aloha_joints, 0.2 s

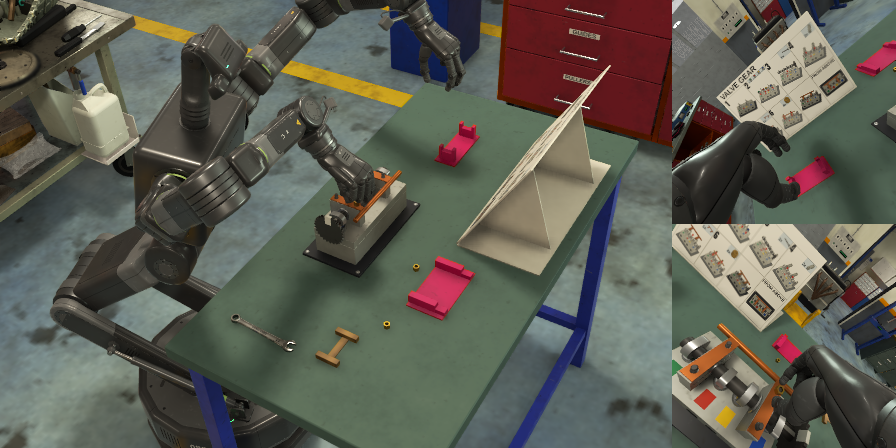R joints 150 30 -107 120 93 -82 96, 447 -83 992, -1 0 -100, 98 -18 0, 8, tips 15 30 124, 15 63 125, 7 43 69, -10 41 61, -22 40 55. L joints 141 55 -102 87 104 -75 12, 567 284 1063, 0 0 -100, -93 37 0, 46, tips 14 -16 125, 24 -76 125, 6 -77 125, -10 -40 66, -21 -39 59. Torso joints 151. Camera 797 -1372 2119, -22 71 -67, 97 23 -7
[2.467, 0.953, -1.777, 1.527, 1.814, -1.305, 0.215, 0.48, 0.014, -0.016, 0.125, 0.024, -0.076, 0.125, 0.006, -0.077, 0.125, -0.010, -0.040, 0.066, -0.021, -0.039, 0.059, 2.616, 0.528, -1.861, 2.095, 1.621, -1.434, 1.680, 0.09, 0.015, 0.030, 0.124, 0.015, 0.063, 0.125, 0.007, 0.043, 0.069, -0.010, 0.041, 0.061, -0.022, 0.040, 0.055, 0.151]

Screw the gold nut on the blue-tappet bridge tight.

[2.464, 0.953, -1.779, 1.526, 1.814, -1.303, 0.214, 0.48, 0.015, -0.016, 0.124, 0.024, -0.076, 0.125, 0.006, -0.077, 0.125, -0.010, -0.040, 0.066, -0.021, -0.039, 0.059, 2.523, 0.706, -1.795, 2.126, 1.606, -1.216, 1.150, 0.09, 0.015, 0.030, 0.124, 0.015, 0.064, 0.125, 0.006, 0.043, 0.070, -0.010, 0.041, 0.063, -0.021, 0.039, 0.058, 0.151]
